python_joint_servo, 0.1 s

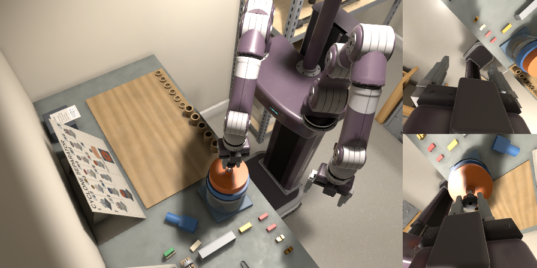R joints -46 35 23 69 0 54 -20, 398 159 284, 0 1 -100, 91 -42 0, 35. L joints 52 3 17 125 0 34 -20, 234 411 320, 0 1 -100, 53 -85 0, 94. Torso joints 849. Base. Camera 805 601 1313, -31 -47 -82, -85 53 1
right.servo_j([-0.797, 0.603, 0.397, 1.198, 0.006, 0.939, -0.349])
right.gripper.move(0.035)
left.servo_j([0.906, 0.051, 0.303, 2.180, -0.002, 0.599, -0.347])
left.gripper.move(0.094)
torso.move(0.849)
base.move(0.000, 0.000, 0.000)

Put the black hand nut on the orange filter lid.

right.servo_j([-0.796, 0.616, 0.409, 1.199, 0.006, 0.913, -0.350])
right.gripper.move(0.000)
